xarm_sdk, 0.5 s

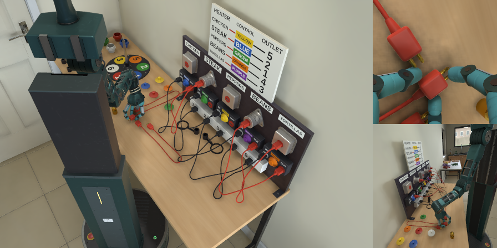R 385 -56 20, -23 26 -94, 34 93 18, 38, tips 0 -27 152, 24 14 152, -24 14 152. Base. Camera -857 -376 1308, 68 0 -73, 2 -100 1
arm.set_servo_cartesian([385.3, -56.3, 20.4, 169.3, -17.6, 163.4])
arm.set_gripper_position(221)
arm.move_thumb(0.0, -27.4, 151.9)
arm.move_index(24.0, 13.9, 152.2)
arm.move_middle(-23.7, 13.7, 152.3)
base.move(0.0, 0.0, 0.0)

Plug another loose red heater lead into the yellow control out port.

arm.set_servo_cartesian([385.5, -55.6, 18.5, 169.1, -17.7, 163.5])
arm.set_gripper_position(164)
arm.move_thumb(0.0, -23.6, 152.7)
arm.move_index(18.3, 10.7, 151.5)
arm.move_middle(-18.3, 10.7, 151.5)
base.move(-0.3, 0.0, 0.0)
